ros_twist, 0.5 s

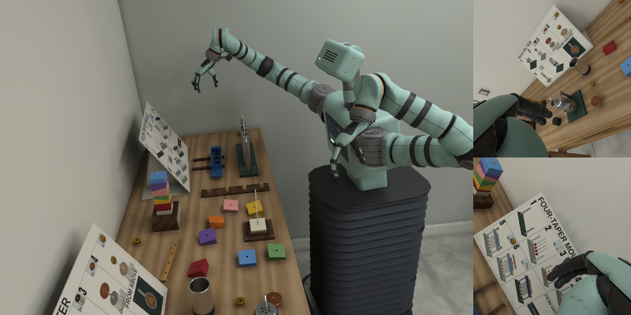R 533 -328 1241, -8 -13 -99, 98 15 -10, 62, tips 13 2 105, 20 77 106, 5 77 105. L 247 417 1223, -9 20 -98, -93 -37 1, 81, tips 13 10 103, 18 -89 104, 3 -90 105. Base. Camera 630 1248 1748, -10 -88 -47, -98 16 -9

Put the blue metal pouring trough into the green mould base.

right_twist: {linear: {x: 0.000, y: 0.001, z: 0.000}, angular: {x: 0.00, y: 0.00, z: 0.00}}
right_gripper: {position: 0.062}
right_thumb: {thumb_x: 0.000, thumb_y: 0.000, thumb_z: 0.000}
right_index: {index_x: 0.000, index_y: 0.000, index_z: 0.000}
right_middle: {middle_x: 0.000, middle_y: 0.000, middle_z: 0.000}
left_twist: {linear: {x: 0.000, y: 0.000, z: 0.000}, angular: {x: 0.00, y: 0.00, z: 0.00}}
left_gripper: {position: 0.081}
left_thumb: {thumb_x: 0.000, thumb_y: 0.000, thumb_z: 0.000}
left_index: {index_x: 0.000, index_y: 0.000, index_z: 0.000}
left_middle: {middle_x: 0.000, middle_y: 0.000, middle_z: 0.000}
cmd_vel: {linear: {x: 0.018, y: -0.130}, angular: {z: 0.194}}
